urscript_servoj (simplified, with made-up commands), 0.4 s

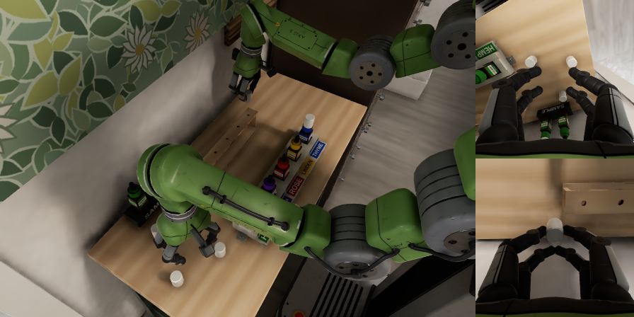R joints -2 20 17 63 142 114 54, 611 -176 105, 13 0 -99, -2 100 0, 21, tips 18 -18 146, 18 19 146, -18 6 143, -18 -7 143. L joints 21 -2 19 99 110 159 -23, 426 328 139, -1 0 -100, 38 92 0, 42, tips 19 29 147, 18 -29 147, -18 -28 146, -18 29 146. Torso joints 839. Base. Camera 208 511 763, 32 -53 -78, -84 -54 2
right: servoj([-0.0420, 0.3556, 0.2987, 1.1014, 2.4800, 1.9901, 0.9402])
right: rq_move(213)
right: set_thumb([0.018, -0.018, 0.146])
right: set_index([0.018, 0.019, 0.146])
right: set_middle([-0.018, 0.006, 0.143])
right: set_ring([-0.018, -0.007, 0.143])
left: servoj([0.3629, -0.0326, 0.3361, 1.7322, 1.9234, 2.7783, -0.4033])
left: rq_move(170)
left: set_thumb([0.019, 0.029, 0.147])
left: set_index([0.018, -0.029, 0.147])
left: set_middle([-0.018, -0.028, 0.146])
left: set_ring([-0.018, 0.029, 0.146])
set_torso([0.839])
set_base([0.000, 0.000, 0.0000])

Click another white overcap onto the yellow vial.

right: servoj([-0.1512, -0.0382, 0.5634, 1.4593, 2.2281, 2.3792, 0.8050])
right: rq_move(241)
right: set_thumb([0.018, -0.014, 0.145])
right: set_index([0.018, 0.014, 0.145])
right: set_middle([-0.018, 0.012, 0.145])
right: set_ring([-0.018, -0.012, 0.145])
left: servoj([0.3620, -0.0301, 0.3340, 1.7314, 1.9250, 2.7762, -0.4007])
left: rq_move(169)
left: set_thumb([0.018, 0.029, 0.147])
left: set_middle([-0.018, -0.029, 0.146])
left: set_ring([-0.018, 0.028, 0.147])
